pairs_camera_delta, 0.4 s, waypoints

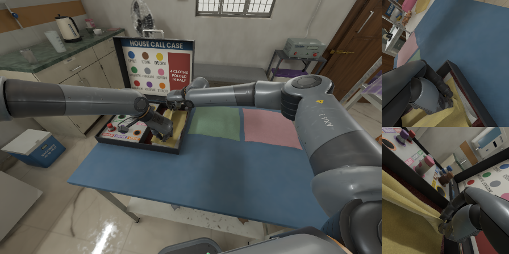R -93 -100 753, -13 46 88, -91 -41 8, 0, tips 17 40 122, 24 55 125, 6 52 124, -14 43 56. L -119 48 609, -10 53 84, -98 -18 -1, 0, tips 16 -36 125, 24 -52 125, 6 -49 125, -14 -43 56. Base. Head -11 46. Camera 520, 0 -70 -72

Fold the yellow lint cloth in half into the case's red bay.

R: position x=-1 y=+0 z=+0 rotation rx=+0.0 ry=+0.1 rz=+0.0 thumb thumb_x=+1 thumb_y=+11 thumb_z=-4 index index_x=-1 index_y=-8 index_z=-3 middle middle_x=+0 middle_y=-6 middle_z=-3 ring ring_x=+0 ring_y=-1 ring_z=+1 | L: position x=-5 y=+0 z=+0 thumb thumb_x=+3 thumb_y=-21 thumb_z=-7 index index_x=-1 index_y=+12 index_z=-4 middle middle_x=+0 middle_y=+9 middle_z=-4 ring ring_x=+0 ring_y=+0 ring_z=+0 | base forward=+0 left=+0 turn_left=+0.0
